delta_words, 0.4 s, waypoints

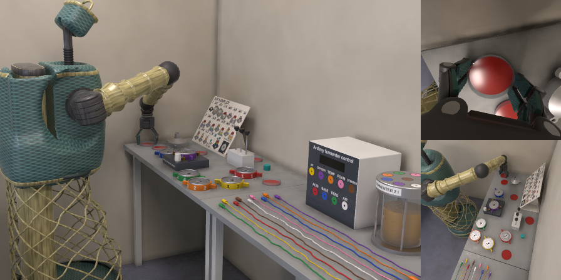R -351 763 3130, -1 100 0, 100 1 -1, 87. Base. Camera 780, 0 23 97, 100 -2 0

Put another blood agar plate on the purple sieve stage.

R right 13 up 35 near 21 close 4 B500500500
